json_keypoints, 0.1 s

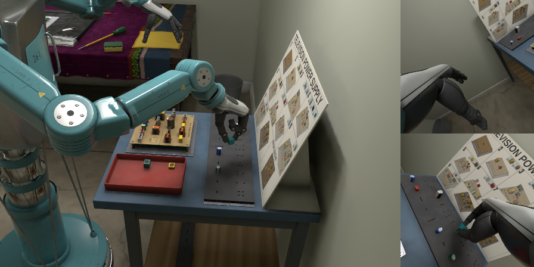R 631 -230 91, 0 0 -100, 98 22 0, 2, tips 15 35 124, 16 60 125, 6 44 66. L 470 261 170, 0 0 -100, -100 0 0, 96, tips 15 12 123, 21 -106 124, 4 -106 125. Base. Camera 455 -1037 654, 10 82 -56, 99 -11 2
{"right": {"points": [630.6, -230.4, 210.6, 620.3, -232.8, 90.6, 641.9, -228.0, 90.7], "thumb": [15.3, 35.0, 124.3], "index": [16.3, 60.4, 125.1], "middle": [6.4, 44.0, 66.1]}, "left": {"points": [470.1, 260.9, 289.8, 412.1, 260.8, 169.8, 528.1, 260.8, 169.8], "thumb": [15.2, 12.0, 123.1], "index": [21.2, -105.7, 124.2], "middle": [4.1, -106.2, 125.3]}, "base": [0.0, 0.0, 0.000]}

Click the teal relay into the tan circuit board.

{"right": {"points": [607.5, -219.9, 210.6, 599.3, -224.8, 90.6, 616.5, -214.6, 90.7], "thumb": [16.1, 43.3, 122.0], "index": [17.3, 52.3, 122.6], "middle": [6.4, 43.9, 64.1]}, "left": {"points": [470.3, 261.0, 289.5, 412.3, 261.0, 169.5, 528.3, 261.1, 169.5]}, "base": [0.2, 0.1, 0.000]}
